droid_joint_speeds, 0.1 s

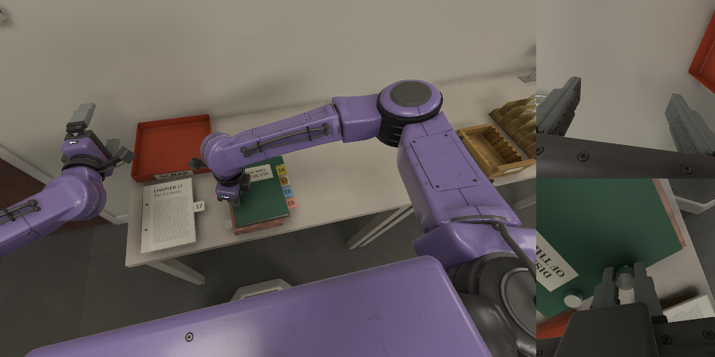R joints 89 17 75 103 -68 -89 -137, 405 15 92, 0 0 -100, -94 34 0, 20. L joints 93 80 65 130 -32 60 -2, 573 292 261, 99 0 -15, -15 0 -99, 94. Torso joints 737. Base. Head -12 60. Camera 115 -14 686, 48 -10 -87, -21 -98 0

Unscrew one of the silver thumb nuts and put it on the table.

[0.15, 0.23, -0.08, 0.06, 0.10, 0.07, 0.50, 1.00, 0.00, 0.00, 0.00, 0.00, 0.00, 0.00, 0.00, 0.00, 0.000, 0.000, 0.000, 0.00, 0.00, 0.00]
